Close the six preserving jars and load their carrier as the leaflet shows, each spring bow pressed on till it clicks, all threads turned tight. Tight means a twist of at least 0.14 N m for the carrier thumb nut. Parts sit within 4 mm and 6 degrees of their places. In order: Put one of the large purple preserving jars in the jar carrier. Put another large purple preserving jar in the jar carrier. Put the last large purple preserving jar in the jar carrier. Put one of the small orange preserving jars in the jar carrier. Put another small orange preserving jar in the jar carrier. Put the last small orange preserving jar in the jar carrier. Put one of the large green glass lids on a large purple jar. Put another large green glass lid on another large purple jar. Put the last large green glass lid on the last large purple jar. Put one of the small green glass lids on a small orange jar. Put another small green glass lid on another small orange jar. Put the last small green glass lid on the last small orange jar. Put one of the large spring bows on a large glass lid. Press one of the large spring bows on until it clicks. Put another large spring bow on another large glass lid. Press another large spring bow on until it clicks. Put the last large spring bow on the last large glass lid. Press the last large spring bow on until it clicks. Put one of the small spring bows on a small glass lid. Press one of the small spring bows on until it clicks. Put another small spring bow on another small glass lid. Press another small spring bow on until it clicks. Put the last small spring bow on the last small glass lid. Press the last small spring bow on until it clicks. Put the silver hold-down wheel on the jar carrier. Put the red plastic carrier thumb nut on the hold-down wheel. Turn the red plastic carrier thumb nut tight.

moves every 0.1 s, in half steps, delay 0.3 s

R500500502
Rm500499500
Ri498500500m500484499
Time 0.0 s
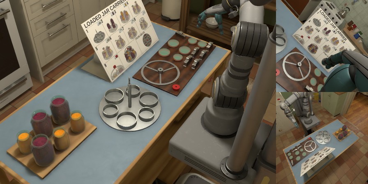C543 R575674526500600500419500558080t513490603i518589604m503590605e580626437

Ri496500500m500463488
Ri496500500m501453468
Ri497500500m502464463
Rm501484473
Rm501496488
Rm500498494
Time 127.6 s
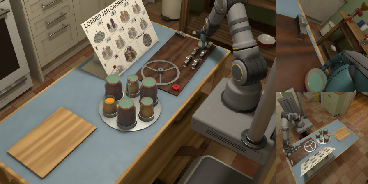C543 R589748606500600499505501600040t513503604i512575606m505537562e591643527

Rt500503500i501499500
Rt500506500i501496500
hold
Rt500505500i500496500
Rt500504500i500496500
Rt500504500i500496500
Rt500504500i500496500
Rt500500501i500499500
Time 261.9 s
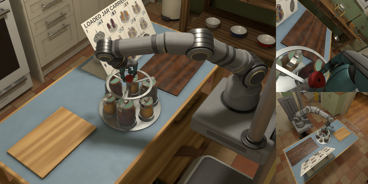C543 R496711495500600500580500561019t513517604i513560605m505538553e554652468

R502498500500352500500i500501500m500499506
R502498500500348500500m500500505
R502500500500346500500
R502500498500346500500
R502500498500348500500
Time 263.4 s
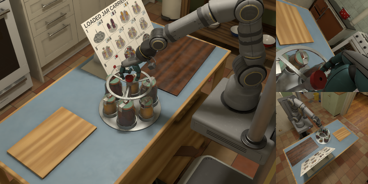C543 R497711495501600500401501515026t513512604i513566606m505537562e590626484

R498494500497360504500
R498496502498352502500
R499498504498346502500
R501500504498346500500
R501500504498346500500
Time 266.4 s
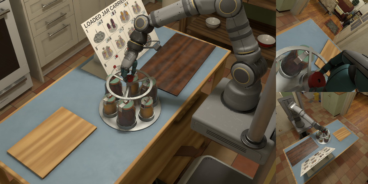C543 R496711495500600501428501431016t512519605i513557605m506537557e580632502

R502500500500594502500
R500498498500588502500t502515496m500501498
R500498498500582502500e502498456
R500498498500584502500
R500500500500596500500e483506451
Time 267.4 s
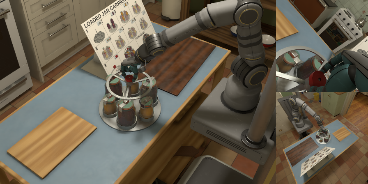C543 R496711495501600498420502561015t512521604i513560606m506538553e588626480

R500498500502654498500
R500498498502652498500
R500498498500652498500
R500498498500650498500
R500498498500620498500
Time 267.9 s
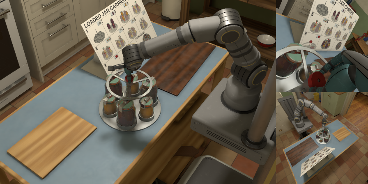C543 R496711495499600499508501600016t512519604i513558605m506538553e573635468

R500498498500574498500t504517496
R500498498500534498500
hold
R500498500
hold
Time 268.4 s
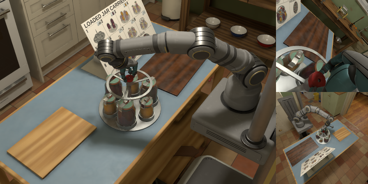C543 R496711495499600500577500564016t512519604i513558605m506538553e555651468

Rt502511498i501489497
R500498502500498500500t500503500i500497500
R500498502500496500500t500499500i500501500
Rt500498500i500501500
R500500502500492500500t500498500i500501500
R500500502500482500500t500498500i500502500
R502500502500462500500t500494500i500506500m500499502
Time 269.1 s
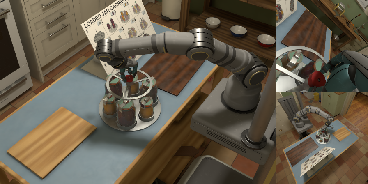C543 R496711495500600500580500560017t513519605i513560606m506538553e554652469

R502498502500426500500t500495500m500499506
R502498502500390500500m500498506
R502498500500364500500i500501500m500499506
R502498500500352498500m500500504
R502498500500348498500
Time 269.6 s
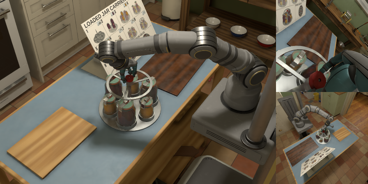C543 R496711495500600500568500573025t513514605i513565606m506537555e557649467

R500500500500348498500m500501502
R500500500500348500500
R502500498500352500500
R502500498500366502500
R502500498500382502500
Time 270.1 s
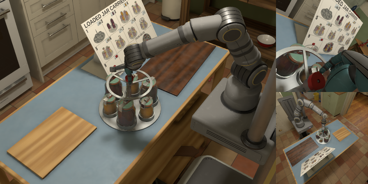C543 R496711496500600500479500598027t513512605i513567606m506537562e576633470

R500500500500394502500
R500498502500406500500
R499496506500412502500e508498544
R499496506500418502500
R499498506500412502500e492504555
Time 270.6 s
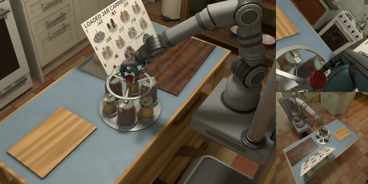C543 R496711495501600500411501545027t513512605i513567606m506537562e589626480

R497498504500398502500
R496496501500384502500
R496494499498368502500
R496494499498358502500
R500496502496350501500
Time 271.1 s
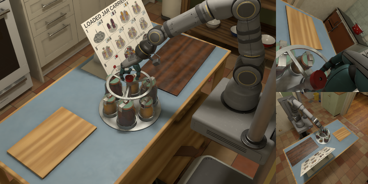C543 R497711495502600501401502488027t513512605i513567606m506537562e589626489

R501500504498348500500
R501502504498348500500
R501502504500348500500
R501502504500348498500
R501500504500356498500
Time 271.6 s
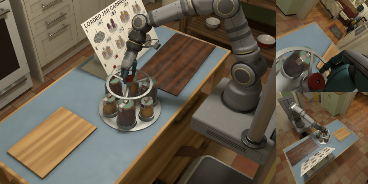C543 R496710495500600501451501413027t513512605i513567606m506537562e577634504

R501500504500396498500
R502498502500440498500
hold
hold
hold
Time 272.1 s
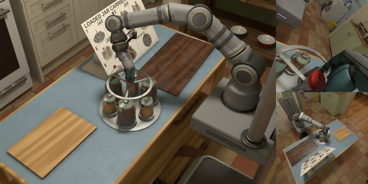C543 R496711495499600500545501411027t513512605i513567606m506537562e558652508

hold
R502500500t500505500i500494500
R502500500498502500500
Rt500505500i500493500
R502498502498506500500t500505500i500493500
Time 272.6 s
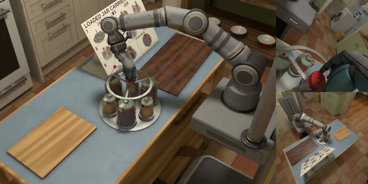C543 R496711495500600501554501416027t513512605i513566606m506537562e556655507

R502498502500516500500t500505500i500493500
R502498502500534500500t500501499i500496499
R502500502500570500500t501507498i501490497m500500499
R502498502500606500500t502513496i502485495m500500497
R502498502500632500500t502517496i503482494
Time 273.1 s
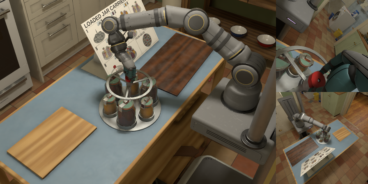C543 R496711495500600500551500414018t512518605i513559606m506537562e556654507

R502498502500646500500m500500497
R502498502500650500500i502483495m500500497
R502498502500652500500
R504498503500654500500t503517496m500500497
R504498503500652502500
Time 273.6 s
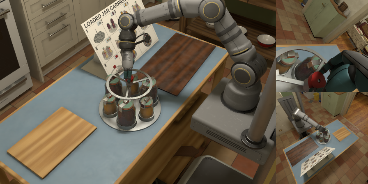C543 R496711495500600500480500402016t512518604i514557605m506537559e569642508

R503498505500638502500
R504498503500620502500m500500498
R504498503500606502500
R504498503500596502500e521488440
R502498500500590502500t503514497m500501498
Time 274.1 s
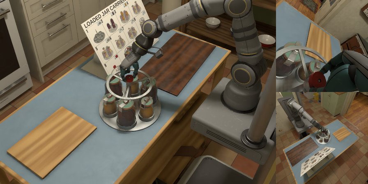C543 R496711495501600500407501463016t512519604i513558605m506537556e586628495

R502498498500586502500
R502498498500588502500e495502453
R502498500500600500500
R500498500502614500500
R500496502504632501500
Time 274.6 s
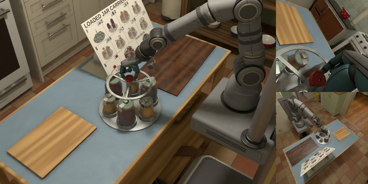C543 R496711495501600499403501525016t513520604i513559606m506538553e590626484

R500496502506642501500e429536431
R500496502504650501500
R500498500504652501500
R500498498502652500500
R500498498502650500500t501516496
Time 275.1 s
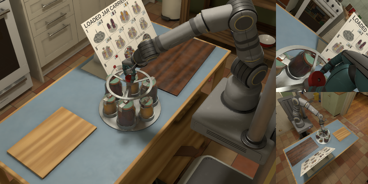C543 R496711495501600499451501587016t514519604i513558606m506538553e583628475

R500498498500650500500
R500498498500646498500
R500498498500610498500
hold
hold
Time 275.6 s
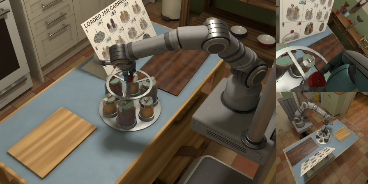C543 R496711495499600500549501587016t513519605i513558606m506538553e564642465

R500498500498508500500
hold
R500498500
hold
Rt501509498i501490497
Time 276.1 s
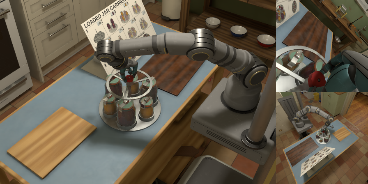C543 R496711495500600500578500563016t513519604i513558606m506538553e554652468

R500498500500498500500t500501500i500499500
R500498500500496500500t500499500i500501500
R502498502500494500500t500498500i500501500
R502498502500490500500t500498500i500501500
R502498502500480500500t500497500i500502500
R502498502500456500500t499494500i500507500m500499503
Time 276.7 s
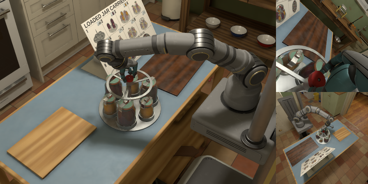C543 R496711495500600500578500563019t513518605i513561606m506538553e554652468

R500500502500418502500t499496500i500505500m500500505
R502498502500384502500t500497500m500500505
R502498502500362500500m500500505
R502498500500354500500m500499504
R500500500500350500500m500499504
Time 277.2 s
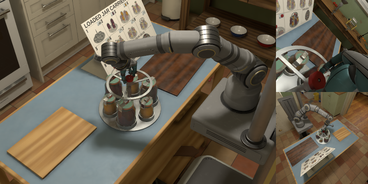C543 R496711495500600500558500582026t513513605i513566606m506538556e558648466

R500500498500350500500
R502500498500350500500
R502500498500358500500
R502500500500372502500
R502500500500388502500
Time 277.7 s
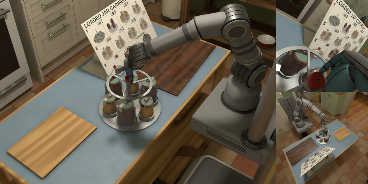C543 R496711495500600500464501593026t513512605i513566606m506537562e577632470

R500500502500400502500
R500498502500408502500e516494545
R499498506500414502500
R499496506502416502500
R497496504500408502500e490506555
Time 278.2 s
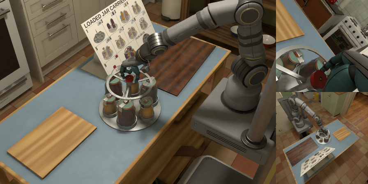C543 R497712495501600499407501537027t513512605i513566606m506537562e589626480

R498496502500396502500
R496496501498382502500
R496494501495368503500
R498496502495356503500
R500498502498352502500
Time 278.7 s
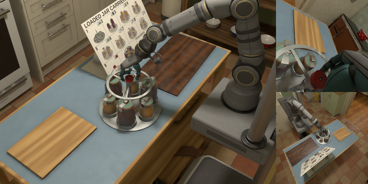C543 R497712495502600501403502477027t513512605i513566606m506537562e589626489

R501500504498350502500
R501500504500350500500
R501502504500350500500
R501502504500350500500
R501500504500364498500
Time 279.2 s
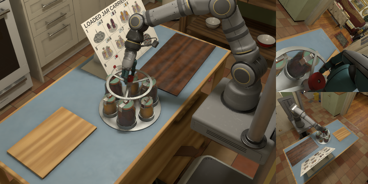C543 R496711495500600500463500407027t513512605i513566606m506537562e576635504

R502500502500406498500
R502498500500448498500
hold
hold
R502500502
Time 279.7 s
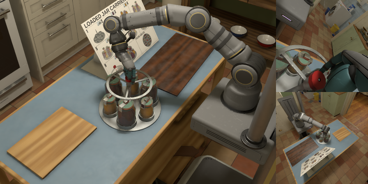C543 R496711495500600500549500413027t513512605i513566606m506537562e558653508

Rt500501500i500497500
R502500502500502500500t500505500i500494500
Ri500494500
R500498502t500505500i500493500
R500498502500504500500t500504500i500493500
R500498502500512500500t500504500i500498499
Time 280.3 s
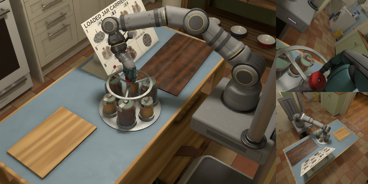C543 R496711495500600500553500415026t513513605i513565606m506537562e556654507

R500498502500526500500t500506499i501491498
R500500502500558500500t501514497i502483495m500500498
R500498502500594502500t502521494i504476492m500500497
R502498502500624502500i503476492
R502498502500640502500t502521494i503476492m500500497
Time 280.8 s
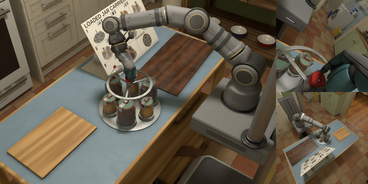C543 R496711495500600500548500412018t513518605i513560606m506537562e557653508

R502498502500646500500
R502498502498648500500m500500497
R502498502498650500500
R504498503498650500500t504522493m500500497
R504498503500640500500
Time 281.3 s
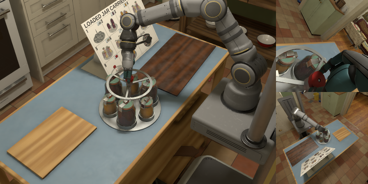C543 R496711495500600501475501403016t512518605i515558606m506537558e572639508

R504500503500624500500
R504500503502610502500t506522494m500501498
R504498501500598502500
R502498500500590502500e514492443
R502498498500584502500t505520494
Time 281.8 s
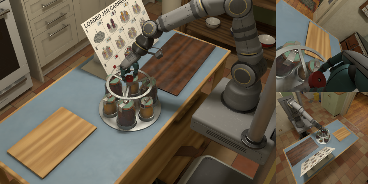C543 R496711495501600500406501465015t511519604i517558606m506537555e587628494

R500498498500584500500
R500498498500594500500e487504448
R500498500502606500500
R500498500504622503500t506520494
R500498500504634501500
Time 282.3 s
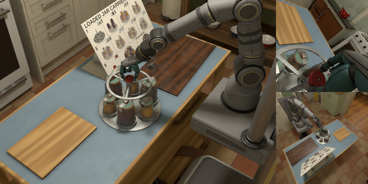C543 R496711495501600499403501526016t513520604i516559606m506538553e590626484

R500498500504636501500
R498498498504630501500
R498498498504616501500
R500498500502602500500t507522493
R504498501500584500500
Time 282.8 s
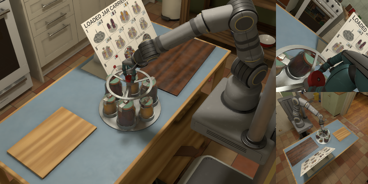C543 R496711496500600499450501587016t514519604i517558606m506538553e582629473

R504498501500570500500
R504498499500550498500t509521493i498477491
Rt511522493
R502498500500514500500
Rt512522493i503479493
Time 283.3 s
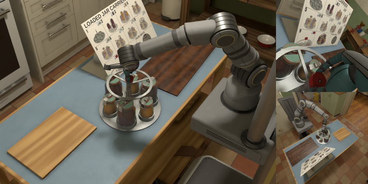C543 R496711496499600500515500599015t511519604i518557606m506538553e569638466

hold
hold
R500498500500518500500t512525492i504477492
R500498500500530500500t512526490i504475490
R500498500500530500500t513527490
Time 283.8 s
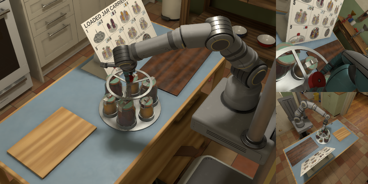C543 R496711496500600500528500596015t511519604i512557606m506538553e566640466

R500498500498520500500i501473488
Ri494470485
Rt511526490i495470486
Rt515527490i502473489
R500498500
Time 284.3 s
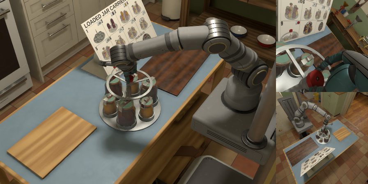C543 R497711495500600500541500591014t512520604i518557606m506538553e564642465

Rt509514497i501486496
R500498500500500500500t500501500i502499500
R500498500500498500500t500499500i502500500
Rt501499500i501501500
Rt501498500i501501500
